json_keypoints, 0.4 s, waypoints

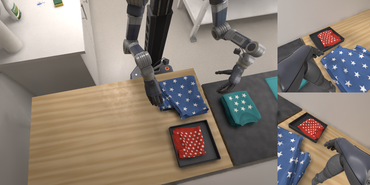R 496 -189 1012, -6 23 -97, 100 4 -5, 96, tips 15 -13 123, 21 106 124, 4 106 125, -12 107 121, -27 101 104. L 506 176 1015, -21 -47 -86, -96 27 9, 96, tips 15 12 123, 21 -101 126, 4 -106 126, -12 -107 122, -27 -102 104. Base. Camera 822 -384 1852, -39 10 -92, 23 97 1
{"right": {"points": [503.5, -216.0, 1128.5, 438.2, -191.0, 1015.0, 553.9, -186.0, 1008.8], "thumb": [15.1, -12.6, 122.9], "index": [21.0, 105.9, 124.1], "middle": [3.8, 106.5, 125.2], "ring": [-12.3, 107.1, 121.4], "little": [-27.0, 101.1, 103.9]}, "left": {"points": [532.1, 232.0, 1118.4, 450.9, 191.7, 1020.7, 562.0, 160.3, 1010.1], "thumb": [15.2, 12.0, 123.0], "index": [21.1, -101.3, 125.6], "middle": [3.9, -105.8, 125.6], "ring": [-12.5, -107.0, 122.0], "little": [-27.1, -101.8, 103.6]}, "base": [0.0, 0.0, 0.000]}

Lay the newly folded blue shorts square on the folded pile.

{"right": {"points": [417.1, -328.8, 1161.9, 376.9, -303.3, 1037.4, 490.9, -293.8, 1056.6], "thumb": [15.3, -12.6, 123.0], "index": [20.9, 106.1, 124.0], "middle": [3.8, 106.7, 125.1], "ring": [-12.2, 107.1, 121.4], "little": [-27.6, 104.1, 102.6]}, "left": {"points": [445.0, 253.9, 1163.2, 389.8, 218.5, 1047.2, 503.3, 197.4, 1057.6], "thumb": [15.3, 12.1, 123.4], "index": [21.3, -105.8, 123.8], "middle": [3.9, -106.0, 125.6], "ring": [-12.4, -106.1, 121.9], "little": [-27.8, -103.8, 102.2]}, "base": [-0.5, 0.0, 0.000]}
